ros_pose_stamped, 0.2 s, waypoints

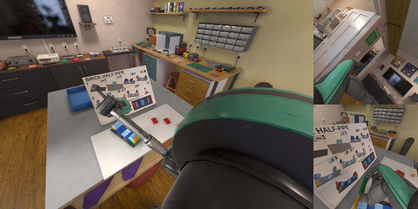R 527 -311 130, 51 2 -86, 3 -100 0, 27, tips 15 18 124, 16 75 125, 6 45 63, -10 42 56, -22 42 51. L 281 449 425, 84 -54 -2, -53 -82 -22, 96, tips 15 12 123, 21 -106 124, 4 -106 125, -13 -107 122, -28 -104 102. Base. Head -51 36. Camera 77 -67 554, 48 -63 -62, -78 -63 4
right_pose: {position: {x: 0.5273, y: -0.3110, z: 0.1295}, orientation: {x: -0.964, y: -0.013, z: -0.267, w: 0.005}}
right_gripper: {position: 0.0269}
right_thumb: {thumb_x: 0.0153, thumb_y: 0.0182, thumb_z: 0.1244}
right_index: {index_x: 0.0156, index_y: 0.0751, index_z: 0.1252}
right_middle: {middle_x: 0.0064, middle_y: 0.0452, middle_z: 0.0626}
right_ring: {ring_x: -0.0099, ring_y: 0.0423, ring_z: 0.0559}
right_little: {little_x: -0.0217, little_y: 0.0418, little_z: 0.0507}
left_pose: {position: {x: 0.2811, y: 0.4493, z: 0.4252}, orientation: {x: 0.658, y: -0.276, z: 0.690, w: 0.121}}
left_gripper: {position: 0.0960}
left_thumb: {thumb_x: 0.0151, thumb_y: 0.0120, thumb_z: 0.1231}
left_index: {index_x: 0.0211, index_y: -0.1056, index_z: 0.1242}
left_middle: {middle_x: 0.0040, middle_y: -0.1062, middle_z: 0.1253}
left_ring: {ring_x: -0.0126, ring_y: -0.1069, ring_z: 0.1215}
left_little: {little_x: -0.0281, little_y: -0.1044, little_z: 0.1022}
base: {forward: 0.0000, left: 0.0000, turn_left: 0.000}
head: {pan: -0.891, tilt: 0.635}

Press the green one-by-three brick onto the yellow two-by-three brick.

right_pose: {position: {x: 0.5404, y: -0.2807, z: 0.1092}, orientation: {x: -0.963, y: -0.034, z: -0.266, w: 0.011}}
right_gripper: {position: 0.0119}
right_thumb: {thumb_x: 0.0163, thumb_y: 0.0378, thumb_z: 0.1205}
right_index: {index_x: 0.0174, index_y: 0.0562, index_z: 0.1212}
right_middle: {middle_x: 0.0065, middle_y: 0.0444, middle_z: 0.0631}
right_ring: {ring_x: -0.0104, ring_y: 0.0419, ring_z: 0.0565}
right_little: {little_x: -0.0214, little_y: 0.0418, little_z: 0.0506}
left_pose: {position: {x: 0.2811, y: 0.4488, z: 0.4255}, orientation: {x: 0.658, y: -0.277, z: 0.689, w: 0.121}}
base: {forward: -0.0001, left: 0.0000, turn_left: 0.000}
